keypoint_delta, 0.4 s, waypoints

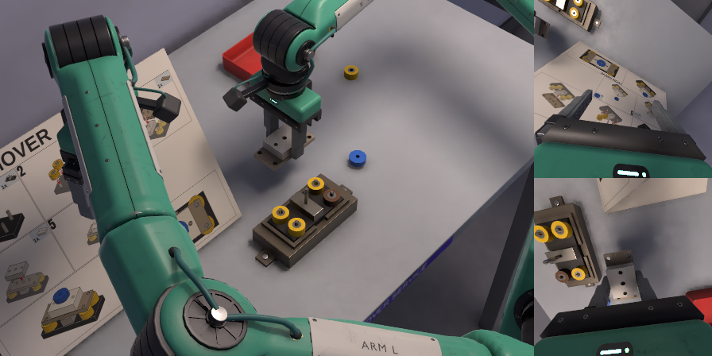R 15 996 938, 0 100 -1, -71 1 70, 46. L -210 822 716, 0 100 0, -42 0 -91, 110. Camera 1073, -1 76 65, 100 1 0

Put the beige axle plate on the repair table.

R495554521491500508505499494 L500500500
